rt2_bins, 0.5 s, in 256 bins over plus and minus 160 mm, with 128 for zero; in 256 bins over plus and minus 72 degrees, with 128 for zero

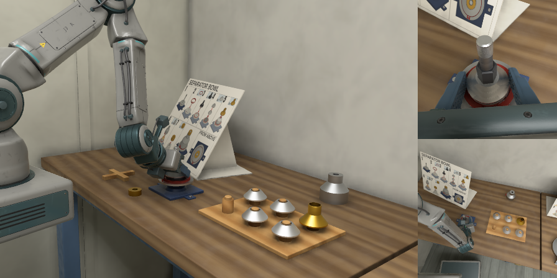R 493 -114 857, 82 19 -55, 25 -97 3, 57. Base. Camera -319 -883 1201, 76 61 -22, 63 -77 3

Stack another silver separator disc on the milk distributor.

0 117 123 137 128 128 128 93 128 128 128
